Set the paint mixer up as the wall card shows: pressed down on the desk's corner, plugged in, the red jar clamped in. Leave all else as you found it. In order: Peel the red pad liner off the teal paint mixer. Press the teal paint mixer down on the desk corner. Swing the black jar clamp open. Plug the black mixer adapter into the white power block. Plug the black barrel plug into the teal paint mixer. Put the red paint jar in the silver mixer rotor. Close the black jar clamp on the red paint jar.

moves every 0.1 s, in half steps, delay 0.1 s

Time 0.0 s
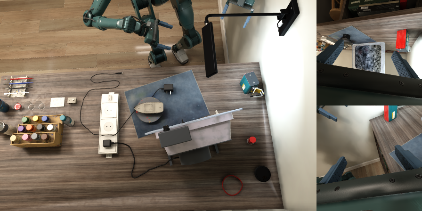C571 R498771430589545494491505400110e392779470 L577777451465566433587497451110e579791542

hold
B504497500
B514491501
B528483501
B539476501
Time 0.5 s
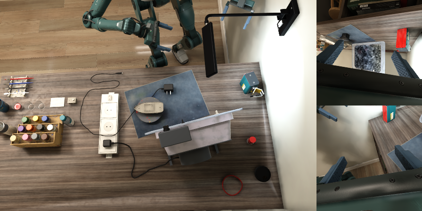C571 R498771426589545494492504400110e392779467 L576777447465565433587497451110e579791539

B545472502
B545472502
B540475502
B531481501
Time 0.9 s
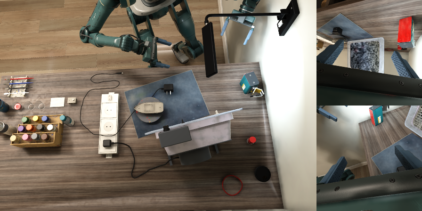C571 R496771403589545495492505400110e390779445 L574777424465566433587497451110e577791518

B518489501
hold
hold
hold
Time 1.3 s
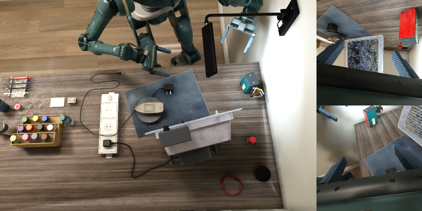C571 R496771394589545495492505400110e389779434 L574777416465566433587497452110e576791507

hold
hold
hold
R519498488507498485460 L498500499491512492462
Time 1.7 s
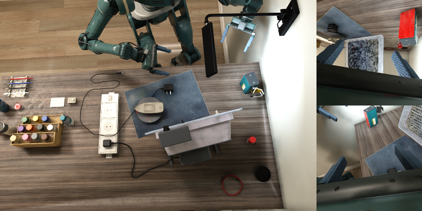C571 R496771396589545495492505400110e389779434 L574777417465566433588497452110e576791508

R541498476514494469460 L497500498481526481500
R558496463522490453460 L495500497475536473500
R568492455529490442460e595560510 L492498497467546466500
R563490455536494442460e608558512 L491498499464550463500
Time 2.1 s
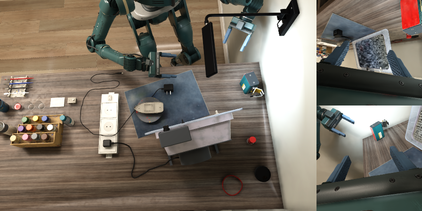C571 R506770389598519505501518402085e398785435 L573777416461561431573475436082e577790510

R553488460544496447460e601546515 L493500500465550462500
R537486467553498455460 L494502499463548461500
R524486473560500464463 L499504494462544458500
R511486479565502472500 L503508492463540454500
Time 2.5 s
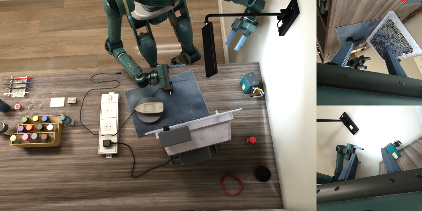C571 R516767380597478507517549415049e419795437 L572777416453555431534439428072e579789514

R506488483568504478500 L506510487461534450500
R512496491566508484500 L514514481460526447500
R525506501566512489500 L522518476458520446500
R543520515564520495500 L528522473458510443500
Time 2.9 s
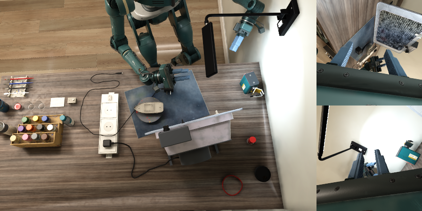C571 R519766377592464488525582448026e425798445 L574780412457551426489415448072e579788516

R554532524556526501500 L532522471459504444500
R543528522535522505500 L525516475472502457500
R529520513517514506500 L519512481486502470500
R524518510513510506500 L517510484492502474500
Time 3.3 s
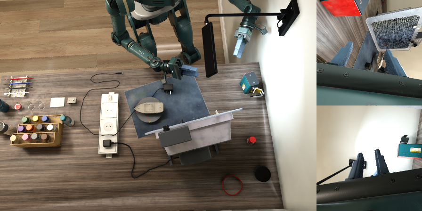C571 R529771382588473462519595476026e426799454 L580784407471544415456415471072e575790520

R525514513511508505500 L517508484494502475500
R527510517510508504500e453480409 L514508485494502475500
R531518519511514505500e451468373 L517512480502506466500
R538536521516520512500e496480411 L524514473518510452500
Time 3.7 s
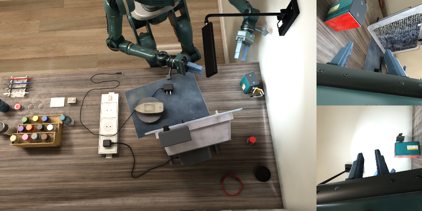C571 R535774385586479454515597483026e421797445 L583787403478546414439425475072e576790519

R550548529520522517500e542502470 L530512471534512448500
R556546535520522517500 L529510476548512452500
R558544536520524517500 L526506481555512456500
R558544536520524517500 L527504484559510459500
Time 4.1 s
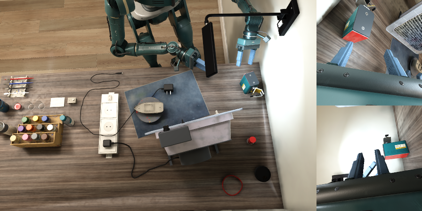C571 R546784391578497438501600496026e427796435 L589789397493574433414462467072e589783505

R553536533518520516500e579510535 L525500487551510463500
R540528527515516514500e562500510 L518496490541508471500
R524518517509510508500e539496498 L510496495528504482500
R510508506
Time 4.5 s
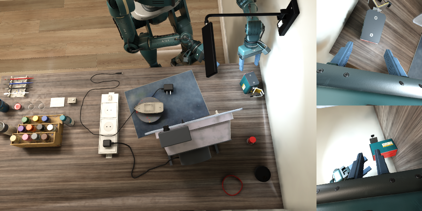C571 R557791398568513428491599509026e444798441 L593788394511592463406498465072e596771484

L500500500
L500500500500500500500
hold
hold
L502512489505502503500
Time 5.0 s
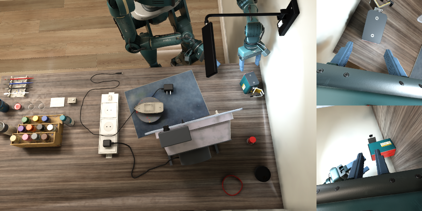C571 R557792398567514427490599510026e446798441 L593788394513593465406500466072e596770481

L504526482511502505500
L507536474519502507500
L510542469524502508500
L509546466525502509500
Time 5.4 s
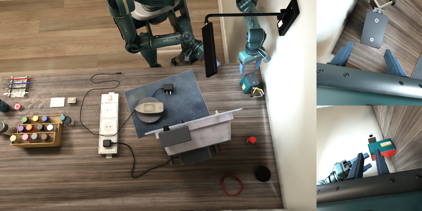C571 R557792398567514428490599510026e446798441 L594793390509596473406500467072e594768476

L510546464524502510500
L512544465524504510500
L511544467525504509500
L508536472519502507500
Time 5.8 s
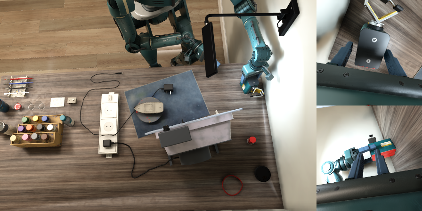C571 R557792398567514428490599510026e446798441 L596803383502600493405500469072e588762461

L506526478513500506500
L505514489508500503500
hold
hold
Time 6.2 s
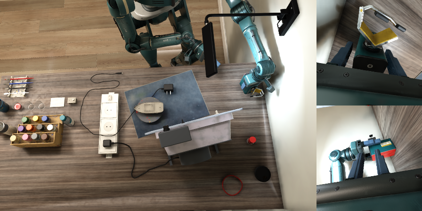C571 R557792398567514428490599510026e446798441 L597809378498600505404499471072e581753449

L502502501
L500502500498500499460
L500500500500500500460
L500500500500500500460
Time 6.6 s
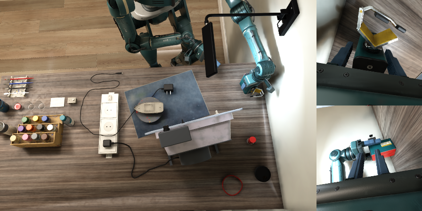C571 R557792398568514428490599510026e446798441 L598810378498600505404500471067e581754449

L500500500500500500460
L500500500500500500460
L500500500500500500490
L500500500500500500490
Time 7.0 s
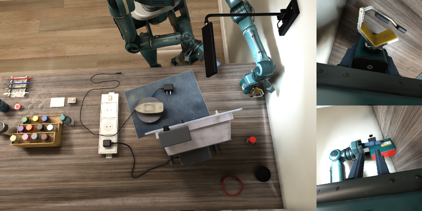C571 R557792398568514428490599510026e446798441 L598809378499600505404500471050e581753449

L500500500500500500490
L500498500
L500486500
L493474500499496502500
L469468497500482500500
L442472499500466500500
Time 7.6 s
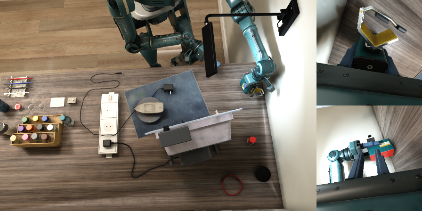C571 R557792398568514428490599510026e446798441 L597807378498600505405500469050e582754450

L424482498500458500500
L421492498502456501500
R501504498 L434494497502462501500
R501508498 L452494498502470501500
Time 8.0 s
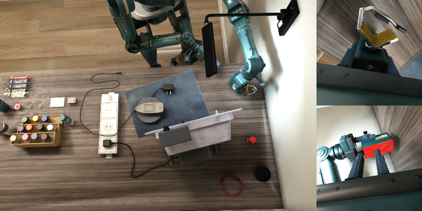C571 R557792398568514428490599510026e446798441 L582803378497600504418500443050e578759451

R501506498 L474496500500484500500
hold
L500500500
L501498498502500501500
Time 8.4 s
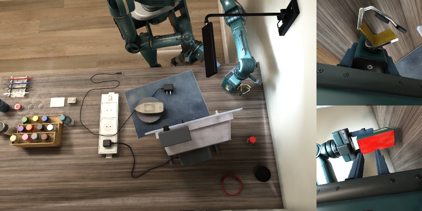C571 R557793398568514428491599510026e446798441 L575803378497600503427500432050e576762451

hold
hold
hold
hold
R513498482500498500500
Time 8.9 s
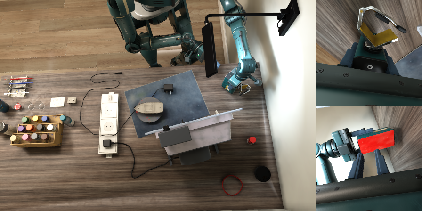C571 R557793398568514428490599510026e446798441 L576803377496600504427500432050e575761450

R529496464500494500500
R533496462500492500500
R529496468
R524498477500498500500 L499498502
